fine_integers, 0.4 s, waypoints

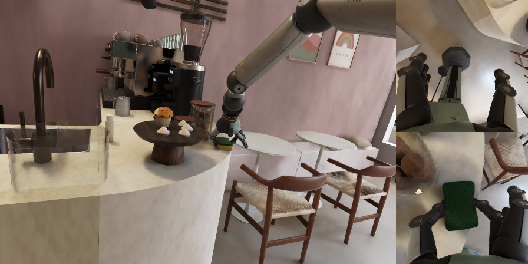R 497 -785 22, 16 -51 -84, -88 -46 12, 39, tips 0 -33 144, 23 88 139, 0 23 146, -23 89 139. L 479 -79 397, 0 0 -100, 0 -100 0, 126, tips 0 76 145, 23 -74 147, 0 -74 147, -23 -74 147. Camera 285 124 322, 33 -90 -28, -92 -38 13
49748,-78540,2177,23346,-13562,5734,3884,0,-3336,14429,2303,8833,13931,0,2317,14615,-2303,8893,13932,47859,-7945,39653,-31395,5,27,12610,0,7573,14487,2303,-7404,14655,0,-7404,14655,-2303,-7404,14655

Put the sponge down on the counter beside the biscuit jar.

49695,-78586,2020,23348,-13531,5711,3696,0,-3423,14424,2303,9233,13731,0,2518,14615,-2303,9193,13732,47918,-7991,39612,-31399,15,27,12610,0,7573,14486,2303,-7404,14655,0,-7404,14655,-2303,-7404,14655
